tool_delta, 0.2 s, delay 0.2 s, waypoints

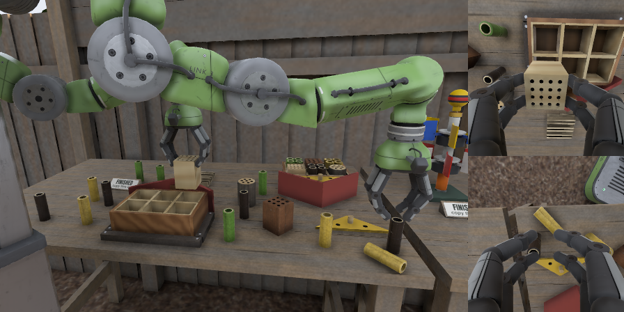R 322 281 530, 0 100 0, -99 0 16, 22, tips 18 -19 147, 18 19 146, -18 19 146, -18 -19 146. L -131 226 731, 0 100 0, -99 0 17, 51, tips 18 33 146, 18 -34 146, -18 -34 146, -18 33 146. Base. Camera 404, -1 29 96, 100 2 0

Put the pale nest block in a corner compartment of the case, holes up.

R500500500500500500501t500500500i500500500m500500500r500500500 L500500530500500500485t500486497i500521495m500521495r500480495 B499500500
